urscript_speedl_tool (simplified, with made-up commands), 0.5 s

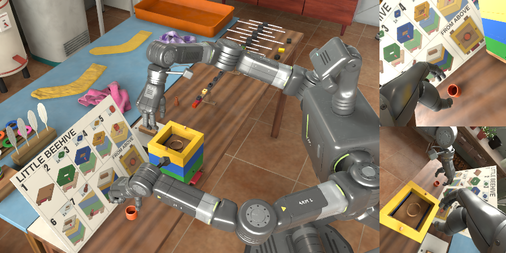R -103 808 933, 10 98 17, -48 20 -86, 36, tips 15 21 125, 24 71 125, 6 72 125, -10 41 63, -22 40 57. L -190 972 731, 0 100 0, 80 0 -60, 53, tips 15 -13 124, 24 -81 126, 6 -81 125, -10 -40 66, -21 -39 60. Base. Camera 1050, 0 67 75, 100 0 0

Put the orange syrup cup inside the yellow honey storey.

right: speedl(in_tool([-0.160, -0.119, 0.135, -0.19, -0.01, 0.00]), a=5)
right: rq_move(161)
right: set_thumb([0.000, 0.000, 0.000])
right: set_index([0.000, 0.000, 0.000])
right: set_middle([0.000, 0.000, 0.000])
right: set_ring([0.000, 0.000, 0.004])
right: set_little([0.002, -0.001, 0.003])
left: speedl(in_tool([0.003, 0.000, 0.012, 0.00, 0.00, 0.00]), a=5)
left: rq_move(112)
left: set_thumb([0.000, 0.000, 0.000])
left: set_index([0.000, 0.000, 0.000])
left: set_middle([0.000, 0.000, 0.000])
left: set_ring([0.000, 0.000, 0.000])
left: set_little([0.000, 0.000, 0.000])
set_base([0.000, 0.000, 0.000])
